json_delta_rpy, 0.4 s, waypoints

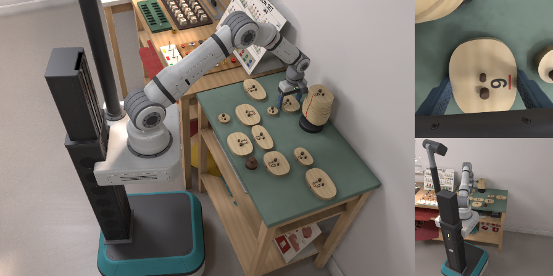R 650 264 16, 0 0 -100, -95 -31 0, 80. Base. Camera 183 -897 1156, 6 65 -76, 100 -8 1

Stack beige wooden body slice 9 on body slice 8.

{"arm": {"position": {"x": 0.8, "y": -3.2, "z": 152.1}, "rotation": {"roll": -0.2, "pitch": 0.4, "yaw": -0.5}, "grip": 0.63}}
